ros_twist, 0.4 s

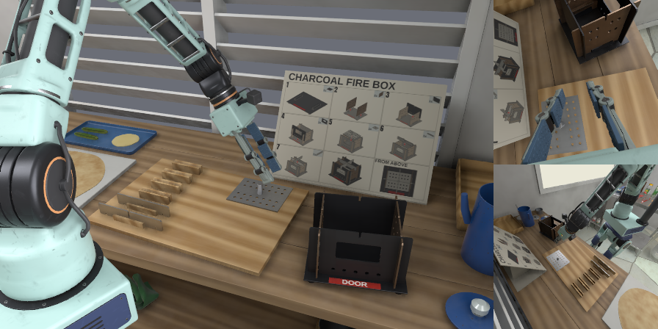R 548 58 959, 21 -49 -85, -92 -40 0, 44. Base. Camera -77 -544 1482, 58 63 -51, 72 -69 -4

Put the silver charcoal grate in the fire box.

twist: {linear: {x: 0.038, y: 0.210, z: -0.063}, angular: {x: 0.02, y: 0.01, z: -0.13}}
gripper: {position: 0.044}
cmd_vel: {linear: {x: 0.000, y: 0.000}, angular: {z: 0.000}}
